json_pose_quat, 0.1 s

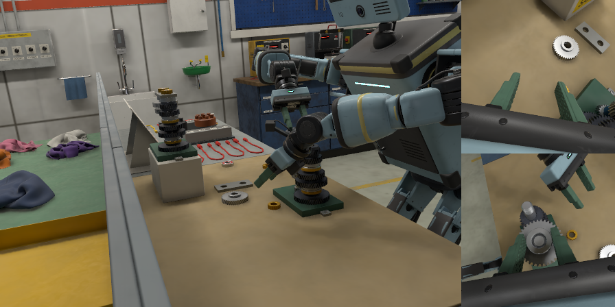R 437 23 227, 12 69 -71, 99 -17 0, 39. L 589 125 119, 41 -57 -71, -81 -59 1, 56. Base. Camera 969 1089 475, -28 -92 -26, -95 31 -8
{"right": {"position": [0.437, 0.023, 0.227], "rotation": [0.244, -0.707, -0.596, -0.292], "gripper": 0.039}, "left": {"position": [0.589, 0.125, 0.119], "rotation": [0.176, 0.824, -0.418, 0.340], "gripper": 0.056}, "base": [0.000, 0.000, 0.000]}

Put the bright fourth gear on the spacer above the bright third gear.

{"right": {"position": [0.437, 0.023, 0.194], "rotation": [0.246, -0.704, -0.599, -0.293], "gripper": 0.027}, "left": {"position": [0.597, 0.075, 0.110], "rotation": [0.199, 0.792, -0.474, 0.328]}}
